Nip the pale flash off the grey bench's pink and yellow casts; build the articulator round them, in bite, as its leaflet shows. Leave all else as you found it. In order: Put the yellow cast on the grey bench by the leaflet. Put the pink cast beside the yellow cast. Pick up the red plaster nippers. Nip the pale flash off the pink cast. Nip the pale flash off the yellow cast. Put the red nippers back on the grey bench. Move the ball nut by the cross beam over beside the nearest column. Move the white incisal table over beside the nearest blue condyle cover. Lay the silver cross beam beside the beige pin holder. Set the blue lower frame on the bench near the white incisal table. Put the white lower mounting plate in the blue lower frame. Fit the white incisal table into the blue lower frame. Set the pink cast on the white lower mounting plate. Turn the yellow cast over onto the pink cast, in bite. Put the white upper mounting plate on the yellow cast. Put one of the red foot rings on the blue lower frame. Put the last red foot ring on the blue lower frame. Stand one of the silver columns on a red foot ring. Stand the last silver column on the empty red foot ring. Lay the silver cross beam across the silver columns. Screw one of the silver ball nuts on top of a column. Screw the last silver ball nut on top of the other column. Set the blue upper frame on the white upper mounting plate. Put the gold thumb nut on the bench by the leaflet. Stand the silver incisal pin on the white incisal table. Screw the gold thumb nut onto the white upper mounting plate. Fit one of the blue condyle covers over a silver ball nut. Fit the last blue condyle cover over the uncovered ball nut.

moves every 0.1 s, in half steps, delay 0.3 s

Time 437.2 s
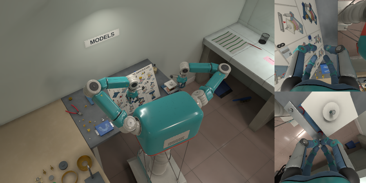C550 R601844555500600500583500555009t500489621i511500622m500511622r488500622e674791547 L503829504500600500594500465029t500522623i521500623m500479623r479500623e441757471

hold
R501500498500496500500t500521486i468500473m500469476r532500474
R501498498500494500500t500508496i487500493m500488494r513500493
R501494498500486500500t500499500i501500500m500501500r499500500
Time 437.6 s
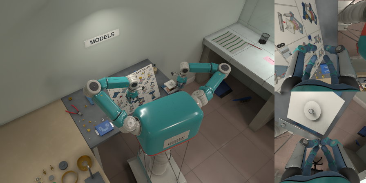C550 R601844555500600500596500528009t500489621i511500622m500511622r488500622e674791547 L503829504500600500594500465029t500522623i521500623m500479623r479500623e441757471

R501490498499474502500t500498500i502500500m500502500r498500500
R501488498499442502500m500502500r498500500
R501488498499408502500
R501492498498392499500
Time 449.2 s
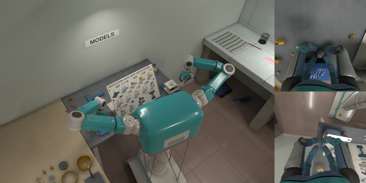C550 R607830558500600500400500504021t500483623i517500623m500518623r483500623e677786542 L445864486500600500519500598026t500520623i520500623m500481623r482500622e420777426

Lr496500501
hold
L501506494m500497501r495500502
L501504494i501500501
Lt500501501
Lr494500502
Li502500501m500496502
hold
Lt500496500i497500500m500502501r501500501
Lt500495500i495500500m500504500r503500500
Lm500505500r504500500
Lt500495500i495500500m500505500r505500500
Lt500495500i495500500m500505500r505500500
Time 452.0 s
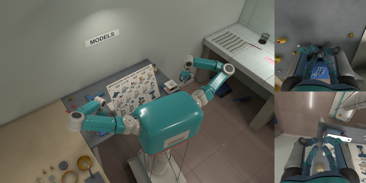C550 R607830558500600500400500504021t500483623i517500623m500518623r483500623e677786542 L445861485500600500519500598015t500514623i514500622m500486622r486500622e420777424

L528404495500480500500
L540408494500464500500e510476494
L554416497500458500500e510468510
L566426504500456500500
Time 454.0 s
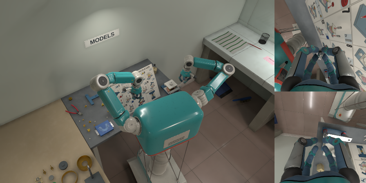C550 R607830558500600500400500504021t500483623i517500623m500518623r483500623e677786542 L511825510499600500412499547015t500514623i514500622m500486622r486500622e454744473

hold
hold
hold
B500500496
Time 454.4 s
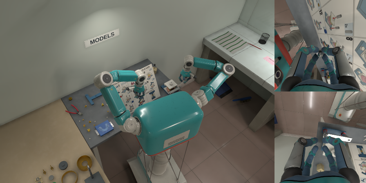C550 R607830558500600500400500504021t500483623i517500623m500518623r483500623e677786542 L515827514499600499411500545015t500514623i514500622m500486622r486500622e459745478

B500500486
B500500470
R505498496 L504496497 B500499455
R504498497500502500500 B500498444
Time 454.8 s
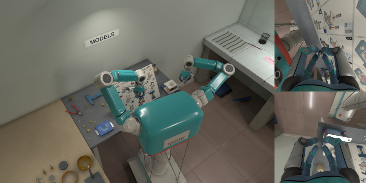C550 R608830558500600500400500505021t500483623i517500623m500518623r483500623e678786542 L515827515500600499411500545015t500514623i514500622m500486622r486500622e459745478

B500496435
R500498500 B500495430
Lt500492496i490500495m500510496 B501493430
B501490434
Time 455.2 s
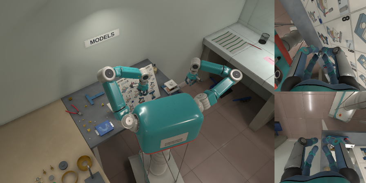C550 R621830549500600500402500519021t500483623i517500623m500518623r483500623e687786527 L524827520499600500418500557015t500514623i514500622m500486622r486500622e462745490

L502498501 B501488441
R500498500 B500487451
B501485462
B502483473
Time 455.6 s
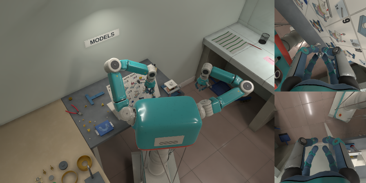C550 R638830535500600500408500539021t500483623i517500623m500518623r483500623e698786499 L537827526499600500431500573015t500514623i514500622m500485623r486500622e470745510

hold
R497498501 L497498501
R496496498500498500500
hold
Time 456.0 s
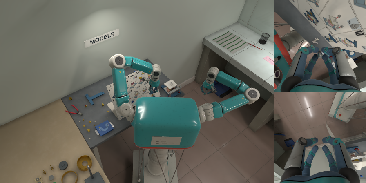C550 R646830527500600500412500548021t500483623i517500623m500518623r483500623e702786482 L544827528499600500439500579015t500514623i514500622m500485623r486500622e477745520

hold
hold
L499498497
R501496498
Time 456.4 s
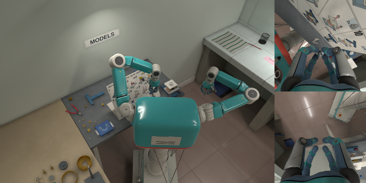C550 R645830527500600500412500547021t500483623i517500623m500518623r483500623e702786483 L543827528499600500439500579015t500514623i514500622m500485623r486500622e477745520

hold
hold
L512502502 B500500500
L529506509
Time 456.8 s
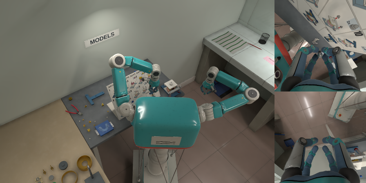C550 R645830528500600500412500547021t500483623i517500623m500518623r483500623e702786483 L543827528499600500439500579015t500514623i514500622m500485623r486500622e477745520

L547512514
R501498498 L559516521500502500500
L571520525m500511494
L578522524
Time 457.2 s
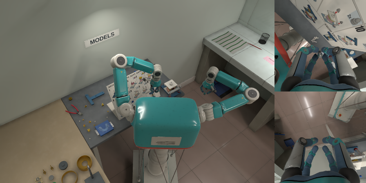C550 R645830527500600500412500547021t500483623i517500623m500518623r483500623e702786483 L547828529499600500439500579015t500514623i514500622m500485623r486500622e480746521

L580522525
L577522526
L567520523501502498500
L558516520
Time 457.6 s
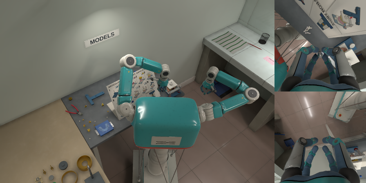C550 R645830528500600500412500547021t500483623i517500623m500518623r483500623e702786483 L563833535499600499439500580014t500514623i514500622m500486623r486500622e495751526

L543512514
L531508510
L520504506
L511500501
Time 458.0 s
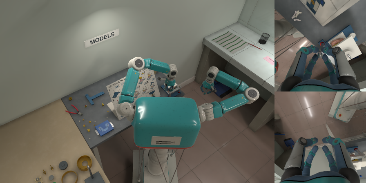C550 R645830528500600500412500547021t500483623i517500623m500518623r483500623e702786483 L577838540499600499440500580014t500514623i514500622m500486622r486500622e509758528

L504498500
hold
hold
hold
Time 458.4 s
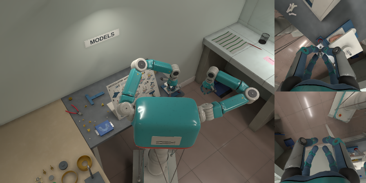C550 R645830528500600500412500547021t500483623i517500623m500518623r483500623e702786483 L581839541500600500440500580014t500514623i514500622m500486622r486500622e514761528

hold
L499504497
L501512498
L503518499
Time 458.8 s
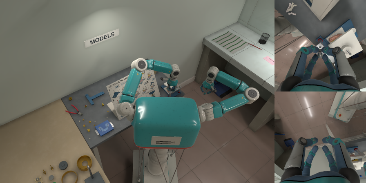C550 R645830528500600500412500547021t500483623i517500623m500518623r483500623e702786483 L581839541500600500440500580014t500514623i514500622m500486622r486500622e514761528

L503520499
R500498500 L499518497
L498512499
L500506500
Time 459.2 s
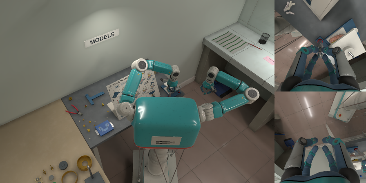C550 R645830528500600500412500547021t500483623i517500623m500518623r483500623e702786483 L582843541500600500440500580014t500514623i514500622m500486622r486500622e514763529

L501504498
hold
hold
Le505494496
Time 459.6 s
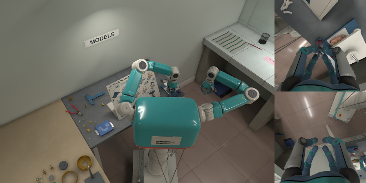C550 R645830528500600500412500547021t500483623i517500623m500518623r483500623e702786483 L582845541500600500440500580014t500514623i514500622m500486622r486500622e515764529

Le510486490
hold
hold
hold
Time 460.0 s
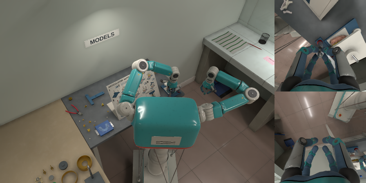C550 R645830528500600500412500547021t500483623i517500623m500518623r483500623e702786483 L581846541500600500440500580014t500514623i514500622m500486622r486500622e515764529

L498500499500544500500t500488493i484500492m500517492r516500492
L498502499502586501500t500484490i479500487m500522487r521500487
L498502499500602500500i478500487r522500487
L498502499500606500500m500523486
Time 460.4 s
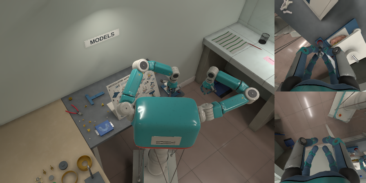C550 R645830528500600500412500547021t500483623i517500623m500518623r483500623e702786483 L581846541500600500443500582014t500514623i514500622m500486622r486500622e516762528

L498502499500606500500
L498502499500606500500
L498502499499606502500
L498502499501606503500
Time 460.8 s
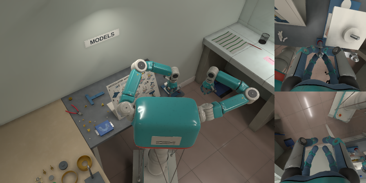C550 R645830528500600500412500547021t500483623i517500623m500518623r483500623e702786483 L582846541500600500516500599013t500513622i513500622m500486622r486500622e514767531

L496502498502604501500
L496502498500604500500
L496502500499606502500e496518507
L497502501499600502500
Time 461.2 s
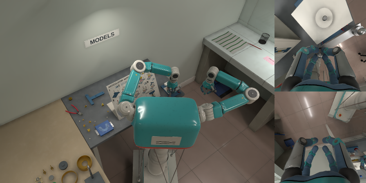C550 R645830528500600500412500547021t500483623i517500623m500518623r483500623e702786483 L582846541500600500581500559013t500513622i513500622m500486622r486500622e512772534

L497502501500562500500
L496502500500522500500
hold
hold
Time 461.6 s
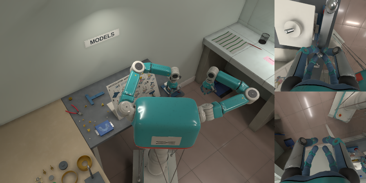C550 R645830528500600500412500547021t500483623i517500623m500518623r483500623e702786483 L582846541500600500600500491013t500513622i513500622m500486622r486500622e511776535

Lt500492496i489500495m500512494r512500494
L497500501502494501500t500499500i499500500m500501500r501500500
L498494499502486501500t500501500i501500500m500499500r499500500
L499488497500476500500t500502500i502500500m500497500r498500500
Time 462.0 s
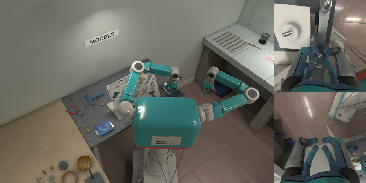C550 R645830528500600500412500547021t500483623i517500623m500518623r483500623e702786483 L582846541501600500599500486013t500513622i513500622m500486622r486500622e510777536

L498482499500444500500t500502499
L501480498500412500500i501500499
L501486498500396500500r499500500
L501494498500394500500t500501500i502500500m500498500r498500500
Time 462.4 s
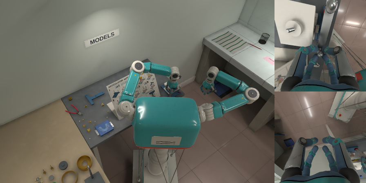C550 R645830528500600500412500547021t500483623i517500623m500518623r483500623e702786483 L582844541500600500600500502018t500516623i516500623m500484623r484500623e510776535

L501496498501394498500t500502501i502500501
L499496497501394498500i502500501e509472487
L499496497500394500500r499500501
L501496498500394500500
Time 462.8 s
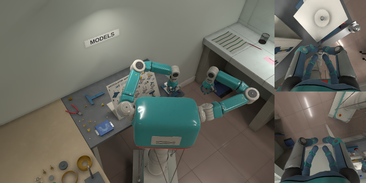C550 R645830528500600500412500547021t500483623i517500623m500518623r483500623e702786483 L582842541500600500571500571021t500517622i517500622m500482623r483500623e511771533

L501498498500394500500
L500498500500394500500
L501498498500394500500
L501496498501394498500
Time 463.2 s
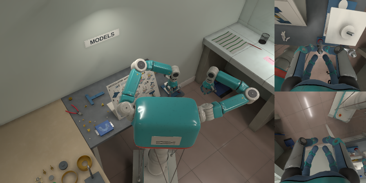C550 R645830528500600500412500547021t500483623i517500623m500518623r483500623e702786483 L582842541500600500499500600023t500518623i518500623m500481623r481500623e513765530

L501496498501394498500
L498498499500402500500
L498498499500440500500
L501496498500478500500
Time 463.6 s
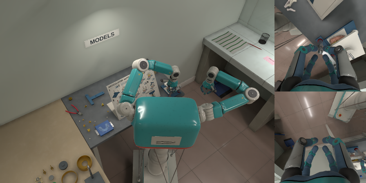C550 R645830528500600500412500547021t500483623i517500623m500518623r483500623e702786483 L582842541500600500428500569023t500518623i518500623m500481623r481500624e516760527

hold
hold
hold
R499496497
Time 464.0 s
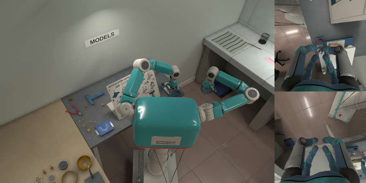C550 R645830528500600500412500547021t500483623i517500623m500518623r483500623e702786483 L582842541500600500408500538023t500518623i518500623m500481623r481500624e518757524

hold
hold
R500496500
hold
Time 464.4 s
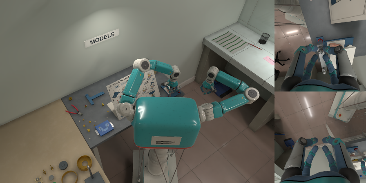C550 R645830528500600500412500547021t500483623i517500623m500518623r483500623e702786483 L582842541500600500408500538023t500518623i518500623m500481623r481500624e518757524

hold
R499498497
Rt500498500i502500500m500501500r498500500 Lt500503500i503500500m500497500r497500499
L498486499t500511500i511500500m500489500r489500499
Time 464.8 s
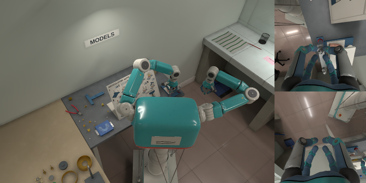C550 R645830528500600500412500547021t500483623i517500623m500518623r483500623e702786483 L582842541500600500408500538023t500518623i518500623m500481623r481500624e518757524

L496470498t500517500i517500500m500483501r483500500
L491450495
L485434494
R496498500500494500500 L472420494t500502500
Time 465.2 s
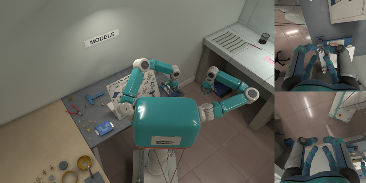C550 R645830528500600500412500547023t500481623i518500623m500518623r482500623e702786483 L581841541500600500408500538036t500525623i524500623m500476623r476500623e518757524

R490498501500484500500 L457410491
R482496504500474500500 L445410493
R477496506500464500500 L438414494
R471498507500454500500 L429420496
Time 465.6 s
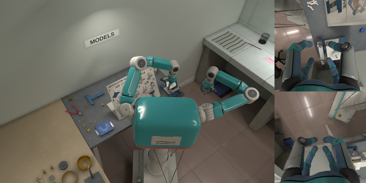C550 R645830528500600500410500544024t500481623i519500623m500518623r481500623e701787484 L577826540500600500408500538058t500536623i535500623m500465623r465500623e512750521

R466498509500448500500 L425426496
R462496507500444500500 L420432498
R462498507500442500500 L415438497
R464498508500442500500e482506538 L412444498500504500500
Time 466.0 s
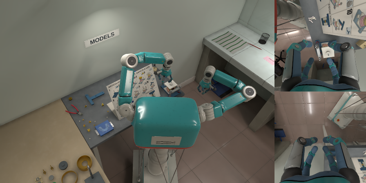C550 R639830529500600500401500515024t500481623i519500623m500518623r481500623e700790490 L563808540500600501408500538058t500536623i536500623m500464623r464500623e497740517

R462498507499444502500e479494534 L409448501500508500500
R462498507499444502500e479498534 L404454501499516502500
R462498507500442500500e476500537 L402460500499526502500
R465498506500444500500e476494532 L402464501500530500500
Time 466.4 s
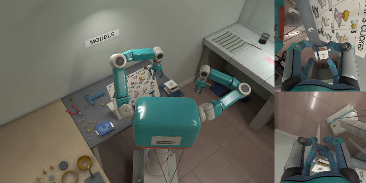C550 R631830531500600500404500472024t500481623i519500623m500518623r481500623e695793500 L544795540500600501408500540058t500536623i536500623m500464623r464500623e479736511

R463498505500444500500e476498532 L400470501500530500500
R463498505500442500500e472504535 L397476501499532502500
R462498507499442502500e475494530 L397482501499532502500
R462498507499444502500e473492529 L397488501500532500500
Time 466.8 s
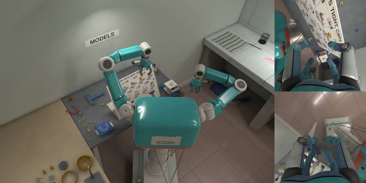C550 R623830533500600500424500435024t500481623i519500623m500518623r481500623e690792507 L522787540501600500418500557058t500536623i536500623m500464623r464500623e461738505

R463498505502444501500e470500530 L396494499500532500500
R463500505502442501500e470508530 L396500499502530501500
R463500505500442500500e470494527 L398506500502530501500
R463498505500444500500e469484524 L398512500499532502500
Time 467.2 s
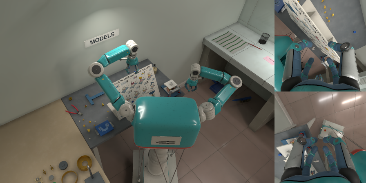C550 R615830534500600500459500409024t500481623i519500623m500518623r481500623e684791515 L500784541501600500434500575058t500536623i536500623m500464623r464500623e444744499

R463496505499444502500 L398520500499532502500
R463500505499442502500 L401528499500532500500
R463502505500442500500 L403534498500532500500
R463500505500444500500e467500523 L406540497500532500500
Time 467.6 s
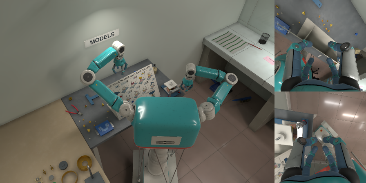C550 R606830536500600500501500400024t500481623i519500623m500518623r481500623e677790521 L477786541500600500453500588058t500536623i536500623m500464623r464500623e431753491

R463498505500444500500e470484518 L409548496502532501500
R463500505500442500500e470488518 L414556495502532501500
R461500504499442502500e467500519 L419562495500532500500e487522477
R461500504499444502500 L428570495500532500500e481532463
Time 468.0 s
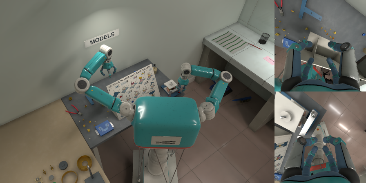C550 R598831537500600500543500410024t500481623i519500623m500518623r481500623e670791526 L456795541501600500475500597058t500536623i536500623m500464623r464500623e422762482

R464502503500444500500 L436576493502532501500
R464504503502452501500 L441584491502530501500
R465502506502462501500 L451588494502530501500
R466506504500478500500 L462592495500524500500
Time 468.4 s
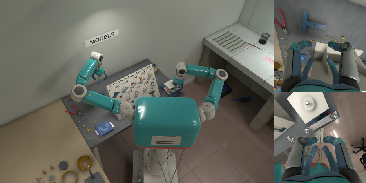C550 R590832538500600499577499436024t500481623i519500623m500518623r481500623e662790530 L439810540501600500499500600058t500536623i536500623m500464623r464500623e417770473

R467508503500492500500 L471594496500514500500
R477508501 L480588496
R488506501 L488576496
R498504499 L496558495
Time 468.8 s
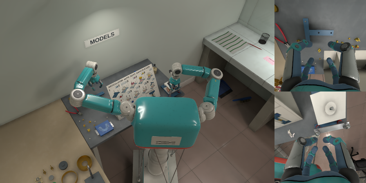C550 R582833540500600500590500456024t500481623i519500623m500518623r481500623e654792534 L429830539500600500518500598058t500536623i536500623m500464623r464500623e415776468

L499542497
L500526500
L500512500
L501504498
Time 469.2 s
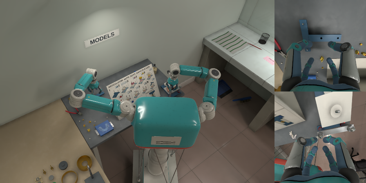C550 R580835540500600500590500456024t500481623i519500623m500518623r481500623e651793535 L427846539500600500519500598058t500536623i536500623m500464623r464500623e414777468

hold
hold
hold
hold
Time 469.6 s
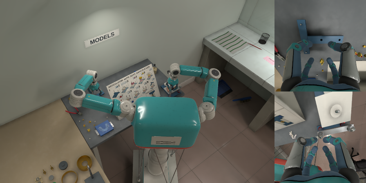C550 R580835540500600500590500456024t500481623i519500623m500518623r481500623e652793535 L427849539500600500519500598058t500536623i536500623m500464624r464500623e414777469

hold
R500506504
R499518511
R498526508
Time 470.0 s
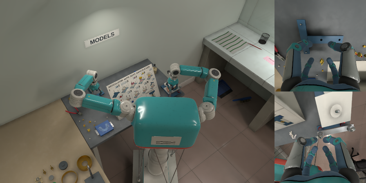C550 R580835540500600500590500456024t500481623i519500623m500518623r481500623e652793535 L427849539500600500519500598058t500536623i536500623m500464623r464500623e414777469

R498528504
R499524502
R500518500
R501512498
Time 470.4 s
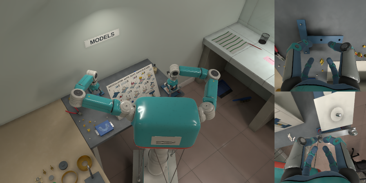C550 R580839542500600500590500456024t500481623i519500623m500518623r481500623e652795535 L427849539500600500519500598058t500536623i536500623m500464624r464500623e414777469

R501506498
hold
hold
hold
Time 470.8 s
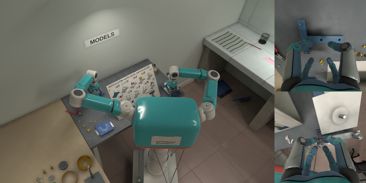C550 R580843542500600500590500456024t500481623i519500623m500518623r481500623e652798535 L427849539500600500519500598058t500536623i536500623m500464623r464500623e414777469

Rt500505500i495500500m500494500r505500500
hold
R498498499t500505500i495500500m500494500r505500500
R498500499500508500500t500505500i494500500m500499499r505500500
